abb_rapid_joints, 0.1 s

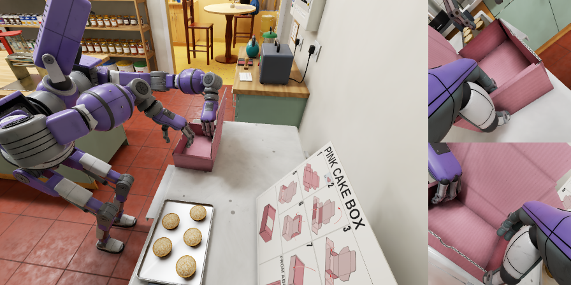R joints 147 37 -100 110 71 -74 75, 566 -75 107, 2 0 -100, 100 4 2, 64, tips 15 7 124, 21 86 126, 4 86 125, -12 87 122. L joints 114 23 -60 51 100 -85 -69, 646 97 27, 6 -3 -100, 5 100 -3, 6, tips 16 -35 123, 21 -56 126, 4 -56 126, -13 -58 121. Torso joints 295. Base. Camera 777 -663 593, -10 77 -63, 99 13 0
T_ROB_R: MoveAbsJ [146.7,36.9,-100.5,109.6,71.0,-74.5,74.5], vmax, fine, tool0;
T_ROB_R: g_MoveTo 63.8;
T_ROB_R: Set_thumb [14.6,7.3,124.0];
T_ROB_R: Set_index [21.0,86.0,125.5];
T_ROB_R: Set_middle [3.9,86.3,125.3];
T_ROB_R: Set_ring [-12.4,86.5,121.9];
T_ROB_L: MoveAbsJ [113.6,22.8,-60.0,50.6,100.4,-85.5,-69.2], vmax, fine, tool0;
T_ROB_L: g_MoveTo 5.8;
T_ROB_L: Set_thumb [16.5,-34.9,122.9];
T_ROB_L: Set_index [21.0,-55.6,125.5];
T_ROB_L: Set_middle [4.3,-55.8,126.2];
T_ROB_L: Set_ring [-12.5,-57.9,121.1];
Set_torso [295.4];
Set_base [0.0,0.0,0.0];

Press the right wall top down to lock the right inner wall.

T_ROB_R: MoveAbsJ [144.4,39.0,-101.9,109.0,69.4,-72.9,72.9], vmax, fine, tool0;
T_ROB_R: g_MoveTo 64.2;
T_ROB_R: Set_thumb [14.7,7.3,124.0];
T_ROB_R: Set_index [21.0,86.1,125.5];
T_ROB_R: Set_middle [3.8,86.6,126.1];
T_ROB_R: Set_ring [-12.4,86.7,121.9];
T_ROB_L: MoveAbsJ [113.3,22.8,-60.1,50.2,100.4,-85.3,-69.5], vmax, fine, tool0;
T_ROB_L: g_MoveTo 0.2;
T_ROB_L: Set_thumb [17.6,-39.9,121.6];
T_ROB_L: Set_index [20.7,-52.0,124.4];
T_ROB_L: Set_middle [3.7,-52.1,124.6];
T_ROB_L: Set_ring [-12.5,-57.8,121.1];
Set_base [0.0,-0.2,0.0];
